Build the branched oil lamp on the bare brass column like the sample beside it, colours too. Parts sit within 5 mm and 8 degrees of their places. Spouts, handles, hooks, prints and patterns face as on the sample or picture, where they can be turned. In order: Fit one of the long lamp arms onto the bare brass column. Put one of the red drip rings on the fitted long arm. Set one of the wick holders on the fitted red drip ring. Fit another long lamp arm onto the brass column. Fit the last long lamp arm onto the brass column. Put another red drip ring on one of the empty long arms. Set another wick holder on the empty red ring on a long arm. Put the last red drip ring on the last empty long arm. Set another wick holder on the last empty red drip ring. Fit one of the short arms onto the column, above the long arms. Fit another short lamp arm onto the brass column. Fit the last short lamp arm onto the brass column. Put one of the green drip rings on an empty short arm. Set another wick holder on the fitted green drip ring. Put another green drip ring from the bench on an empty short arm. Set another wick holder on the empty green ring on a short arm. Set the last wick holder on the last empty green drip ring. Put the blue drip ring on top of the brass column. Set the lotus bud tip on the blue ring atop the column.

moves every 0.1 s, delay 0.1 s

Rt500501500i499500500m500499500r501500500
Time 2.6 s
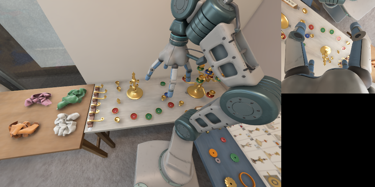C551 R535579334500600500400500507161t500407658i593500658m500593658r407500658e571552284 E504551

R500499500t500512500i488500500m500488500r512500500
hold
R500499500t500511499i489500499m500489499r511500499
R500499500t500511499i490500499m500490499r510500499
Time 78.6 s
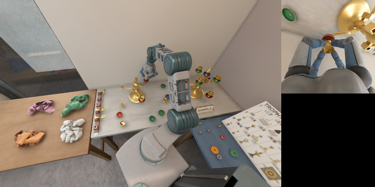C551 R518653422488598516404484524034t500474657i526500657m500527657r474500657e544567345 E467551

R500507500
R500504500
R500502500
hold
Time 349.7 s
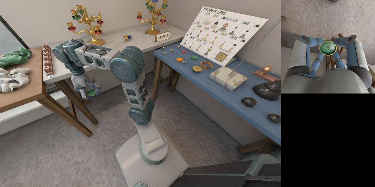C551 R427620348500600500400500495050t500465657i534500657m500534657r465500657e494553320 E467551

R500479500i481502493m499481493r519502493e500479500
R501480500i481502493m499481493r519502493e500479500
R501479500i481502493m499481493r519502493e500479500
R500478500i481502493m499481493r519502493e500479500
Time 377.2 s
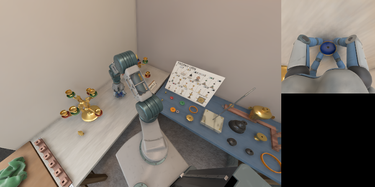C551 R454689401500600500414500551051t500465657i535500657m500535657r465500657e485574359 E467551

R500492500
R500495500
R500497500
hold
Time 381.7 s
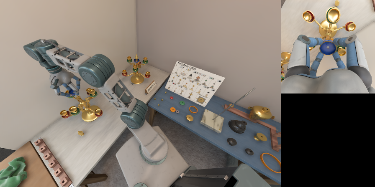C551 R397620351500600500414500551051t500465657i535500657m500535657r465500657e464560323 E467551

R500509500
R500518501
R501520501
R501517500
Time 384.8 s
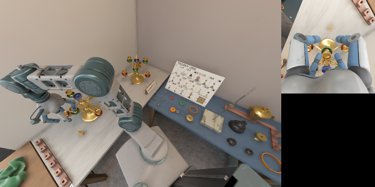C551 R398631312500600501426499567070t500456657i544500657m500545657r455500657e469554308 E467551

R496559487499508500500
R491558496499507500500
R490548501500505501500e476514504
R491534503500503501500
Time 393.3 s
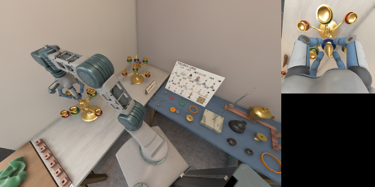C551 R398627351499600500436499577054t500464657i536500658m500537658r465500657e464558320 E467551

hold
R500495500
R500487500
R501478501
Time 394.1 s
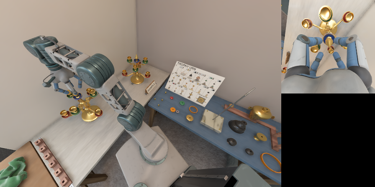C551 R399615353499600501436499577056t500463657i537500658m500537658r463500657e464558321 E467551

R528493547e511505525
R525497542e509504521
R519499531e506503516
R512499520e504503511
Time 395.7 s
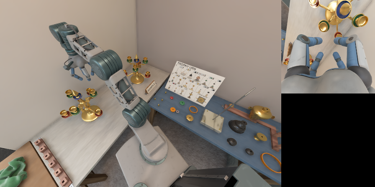C551 R413611377500600501436499577056t500463657i537500658m500537658r463500657e470561334 E467551

hold
hold
hold
hold
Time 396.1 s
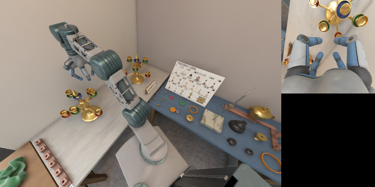C551 R413611377500600501436499577056t500463657i537500658m500537658r463500657e470561334 E467551

done
